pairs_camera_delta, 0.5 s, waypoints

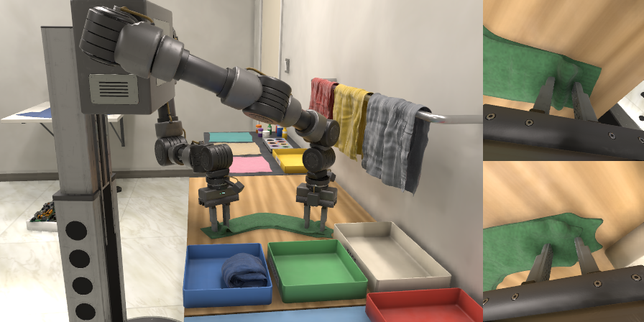R 219 192 1209, -1 96 27, 91 12 -41, 36. L -63 193 1204, 4 98 20, -85 14 -51, 29. Base. Camera 537, 1 -96 -28

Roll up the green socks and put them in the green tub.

R: position x=+8 y=+3 z=-4 grip=+16 | L: position x=-5 y=+2 z=-3 rotation rx=+0.0 ry=+0.0 rz=+0.3 grip=+14 | base forward=+0 left=+0 turn_left=+0.0
